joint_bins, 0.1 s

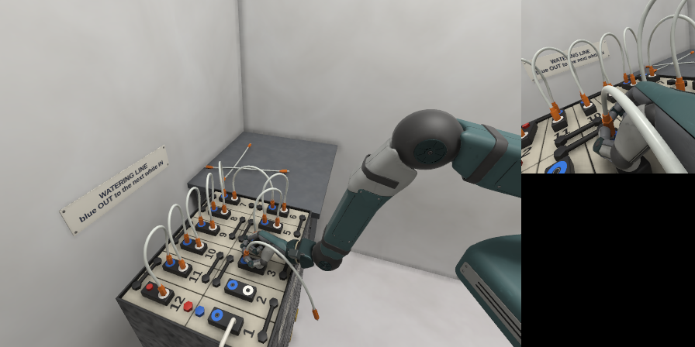R joints -66 71 97 -61 65, 300 627 898, -22 85 -47, 94 32 15, 3, tips 19 34 106, 19 57 107, 7 46 62. Torso joints 744. Base. Camera -166 590 1479, 84 -3 -54, -4 -100 -1

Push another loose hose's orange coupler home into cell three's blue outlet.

128 125 128 140 132 0 128 130 126 128 126 126 128 128 128 128 128 128 128
